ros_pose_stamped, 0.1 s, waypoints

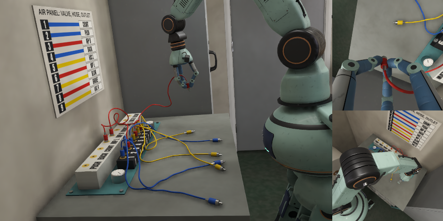R 389 -222 1038, -10 -1 -99, 99 -11 -10, 6, tips 0 -20 146, 6 3 145, -6 3 145. Base. Camera 253 1000 1271, 18 -95 -26, -98 -16 -11
pose: {position: {x: 0.3886, y: -0.2216, z: 1.0375}, orientation: {x: -0.745, y: -0.665, z: 0.043, w: 0.030}}
gripper: {position: 0.0065}
thumb: {thumb_x: 0.0000, thumb_y: -0.0199, thumb_z: 0.1457}
index: {index_x: 0.0064, index_y: 0.0029, index_z: 0.1450}
middle: {middle_x: -0.0061, middle_y: 0.0029, middle_z: 0.1447}
base: {forward: 0.0000, left: 0.0000, turn_left: 0.000}

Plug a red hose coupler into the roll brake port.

pose: {position: {x: 0.4076, y: -0.1998, z: 1.0464}, orientation: {x: -0.800, y: -0.600, z: 0.025, w: 0.017}}
gripper: {position: 0.0000}
thumb: {thumb_x: 0.0000, thumb_y: -0.0055, thumb_z: 0.1386}
index: {index_x: -0.0036, index_y: -0.0080, index_z: 0.1371}
middle: {middle_x: 0.0039, middle_y: -0.0058, middle_z: 0.1368}
base: {forward: -0.0005, left: 0.0002, turn_left: 0.000}
